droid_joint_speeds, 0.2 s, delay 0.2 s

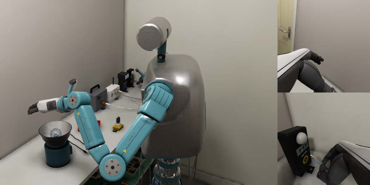R joints -26 44 43 78 15 -40 107, 264 -804 36, 61 -24 -75, -35 -94 1, 0, tips 18 38 106, 19 53 108, 6 45 62. L joints 38 41 -11 129 37 -76 92, 546 212 314, 45 -70 -55, -84 -54 -1, 96, tips 15 12 123, 21 -106 124, 4 -106 125. Torso joints 287. Base. Camera 44 1227 878, 9 -91 -41, -99 -12 4

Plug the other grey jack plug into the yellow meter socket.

[0.20, 0.00, -0.28, 0.22, -0.21, -0.20, 0.16, 1.00, 0.000, 0.000, 0.000, 0.000, 0.000, 0.000, 0.000, 0.000, 0.000, 0.01, 0.00, 0.00, 0.01, 0.00, -0.02, 0.01, 0.00, 0.000, 0.000, 0.000, 0.000, 0.000, 0.000, 0.000, 0.000, 0.000, -0.003, -0.026, -0.056, -0.13]
